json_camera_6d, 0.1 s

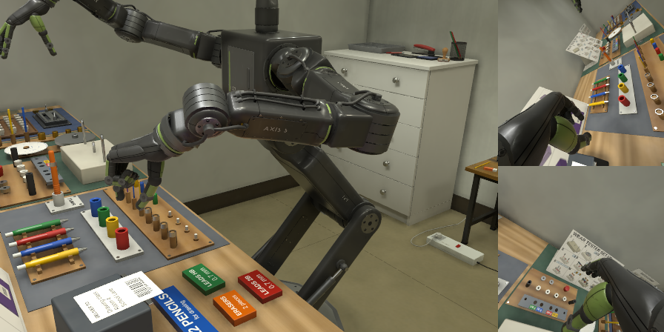R -579 -298 1203, 0 93 36, -90 16 -41, 96, tips 15 -12 123, 21 106 124, 4 106 125, -13 107 122, -28 104 102. L -203 54 786, -27 91 32, 89 36 -28, 14, tips 15 -26 124, 15 -67 126, 6 -44 74, -10 -40 66, -21 -39 60. Base. Camera 505, 0 -93 -36
{"right": {"position": [-0.579, -0.298, 1.203], "rotation": [0.441, 0.322, -0.838, -0.897, 0.159, -0.412], "gripper": 0.096, "thumb": [0.015, -0.012, 0.123], "index": [0.021, 0.106, 0.124], "middle": [0.004, 0.106, 0.125], "ring": [-0.013, 0.107, 0.122], "little": [-0.028, 0.104, 0.102]}, "left": {"position": [-0.203, 0.054, 0.786], "rotation": [0.367, -0.214, 0.905, 0.892, 0.358, -0.277], "gripper": 0.014, "thumb": [0.015, -0.026, 0.124], "index": [0.015, -0.067, 0.126], "middle": [0.006, -0.044, 0.074], "ring": [-0.010, -0.040, 0.066], "little": [-0.021, -0.039, 0.060]}, "base": [0.000, 0.000, 0.000]}

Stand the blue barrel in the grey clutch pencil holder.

{"right": {"position": [-0.579, -0.298, 1.203], "rotation": [0.441, 0.321, -0.838, -0.897, 0.158, -0.412], "gripper": 0.096, "thumb": [0.015, -0.012, 0.123], "index": [0.021, 0.106, 0.124], "middle": [0.004, 0.106, 0.125], "ring": [-0.013, 0.107, 0.122], "little": [-0.028, 0.104, 0.102]}, "left": {"position": [-0.247, 0.048, 0.809], "rotation": [0.479, -0.154, 0.864, 0.833, 0.389, -0.393], "gripper": 0.014, "thumb": [0.015, -0.027, 0.124], "index": [0.015, -0.067, 0.125], "middle": [0.006, -0.043, 0.073], "ring": [-0.010, -0.040, 0.065], "little": [-0.021, -0.039, 0.060]}, "base": [0.000, 0.000, 0.000]}
